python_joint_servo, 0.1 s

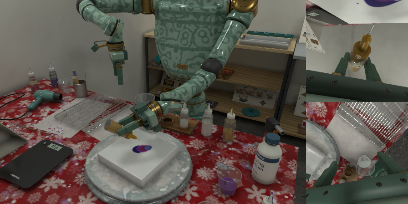R joints 98 43 -102 110 -121 94 85, 443 -181 225, 1 1 -100, -72 -70 -1, 100. L joints 41 -12 -6 52 61 -29 117, 705 -2 169, 81 -54 -23, 57 81 13, 37. Torso joints 363. Base. Camera 1235 415 623, -78 -42 -47, -47 88 -2
right.servo_j([1.711, 0.744, -1.783, 1.921, -2.108, 1.648, 1.484])
right.gripper.move(0.100)
left.servo_j([0.715, -0.215, -0.096, 0.914, 1.058, -0.498, 2.035])
left.gripper.move(0.037)
torso.move(0.363)
base.move(0.000, 0.000, 0.000)

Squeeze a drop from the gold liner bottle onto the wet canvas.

right.servo_j([1.710, 0.746, -1.783, 1.922, -2.107, 1.647, 1.483])
left.servo_j([0.816, -0.217, -0.063, 0.671, 1.384, -0.423, 1.776])
left.gripper.move(0.036)
